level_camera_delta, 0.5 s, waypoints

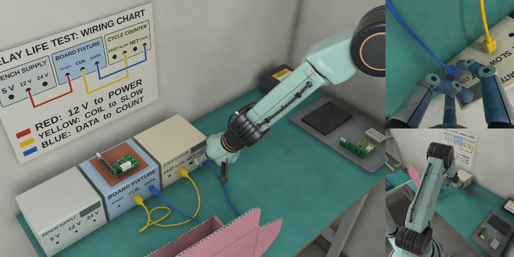R 44 837 790, -36 86 36, -76 -50 41, 29, tips 0 29 102, 18 11 146, -16 10 148. Base. Camera 1681, 0 67 74, 100 0 0

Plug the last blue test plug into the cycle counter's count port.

R502501497492527507505t500500500i500501499m493503497 B500500500
